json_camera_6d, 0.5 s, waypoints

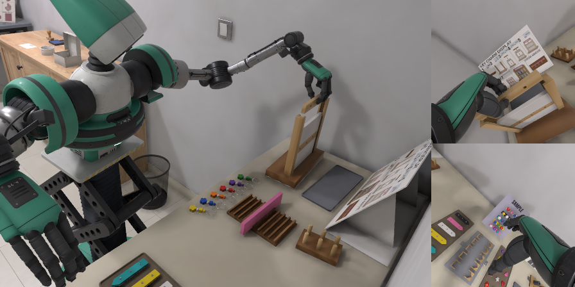R -256 165 508, -6 85 52, 85 32 -42, 96, tips 15 -12 123, 21 106 124, 4 106 125, -13 107 122, -28 104 102. L 350 -154 1139, 5 89 45, -76 -25 59, 4, tips 16 -39 122, 24 -59 125, 7 -58 125, -10 -43 56, -22 -42 51. Base. Camera 738, 6 -85 -52
{"right": {"position": [-0.256, 0.165, 0.508], "rotation": [0.527, -0.414, 0.743, 0.848, 0.322, -0.422], "gripper": 0.096, "thumb": [0.015, -0.012, 0.123], "index": [0.021, 0.106, 0.124], "middle": [0.004, 0.106, 0.125], "ring": [-0.013, 0.107, 0.122], "little": [-0.028, 0.104, 0.102]}, "left": {"position": [0.350, -0.154, 1.139], "rotation": [-0.644, 0.372, -0.669, -0.764, -0.253, 0.594], "gripper": 0.004, "thumb": [0.016, -0.039, 0.122], "index": [0.024, -0.059, 0.125], "middle": [0.007, -0.058, 0.125], "ring": [-0.010, -0.043, 0.056], "little": [-0.022, -0.042, 0.051]}, "base": [0.000, 0.000, 0.000]}

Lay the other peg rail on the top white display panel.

{"right": {"position": [-0.256, 0.165, 0.508], "rotation": [0.526, -0.412, 0.744, 0.848, 0.323, -0.421], "gripper": 0.096, "thumb": [0.015, -0.012, 0.123], "index": [0.021, 0.106, 0.124], "middle": [0.004, 0.106, 0.125], "ring": [-0.013, 0.107, 0.122], "little": [-0.028, 0.104, 0.102]}, "left": {"position": [0.347, -0.142, 1.149], "rotation": [-0.643, 0.372, -0.669, -0.764, -0.253, 0.594], "gripper": 0.000, "thumb": [0.019, -0.066, 0.108], "index": [0.021, -0.042, 0.118], "middle": [0.005, -0.043, 0.117], "ring": [-0.010, -0.043, 0.056], "little": [-0.022, -0.042, 0.051]}, "base": [0.000, 0.000, 0.000]}
